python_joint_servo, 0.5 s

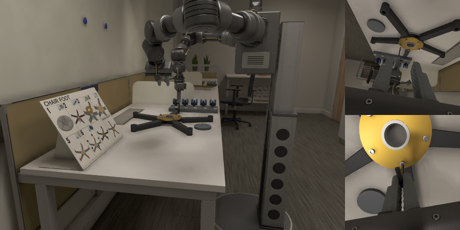R joints 97 18 -124 108 -58 -4 -23, 469 -158 145, 1 0 -100, 34 -94 0, 5. L joints 101 67 -108 116 -44 29 58, 450 267 306, 0 -71 -71, 100 0 0, 30. Torso joints 793. Base. Camera 142 1365 429, 23 -94 -24, -97 -24 0
right.servo_j([1.691, 0.318, -2.159, 1.887, -1.012, -0.062, -0.397])
right.gripper.move(0.005)
left.servo_j([1.761, 1.173, -1.887, 2.022, -0.773, 0.499, 1.008])
left.gripper.move(0.030)
torso.move(0.793)
base.move(0.000, 0.000, 0.000)

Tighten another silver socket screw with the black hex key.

right.servo_j([1.719, 0.305, -2.194, 1.908, -0.972, -0.049, -1.620])
right.gripper.move(0.000)
left.servo_j([1.758, 1.172, -1.888, 2.021, -0.770, 0.498, 1.006])
torso.move(0.794)
